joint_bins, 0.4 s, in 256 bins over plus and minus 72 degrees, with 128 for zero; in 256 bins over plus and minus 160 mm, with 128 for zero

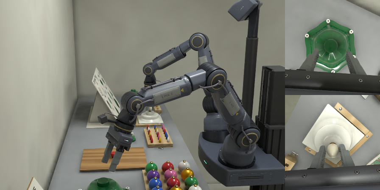R joints -20 15 -47 102 -8 60 -154, 394 -382 937, 0 0 -100, 73 68 0, 32. L joints 7 34 -15 62 -12 54 2, 624 445 992, 38 14 -91, 34 -94 0, 62. Torso joints 451. Base. Camera 605 1550 1524, -8 -96 -26, -100 9 0

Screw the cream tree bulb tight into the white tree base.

127 128 126 128 129 128 137 49 128 128 128 128 128 128 128 143 128 128 128 128
